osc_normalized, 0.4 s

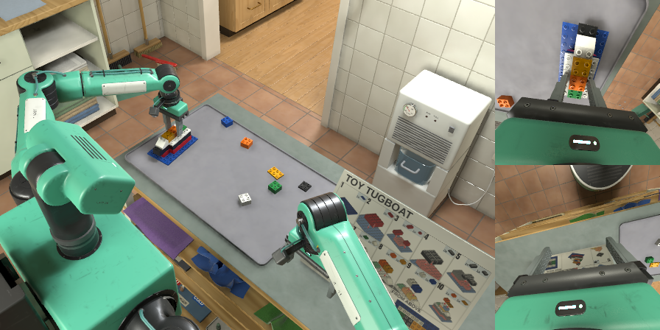R 405 -276 255, 0 0 -100, 0 100 0, 110. L 589 473 78, 0 -1 -100, -19 98 -1, 41. Base. Camera -73 -566 1158, 48 50 -72, 72 -69 1

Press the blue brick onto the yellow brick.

[-0.001, 0.002, 0.001, 0.000, 0.000, 0.000, -1.00, 0.023, -0.004, 0.095, 0.000, 0.000, 0.000, 0.26, 0.000, 0.000, 0.000]
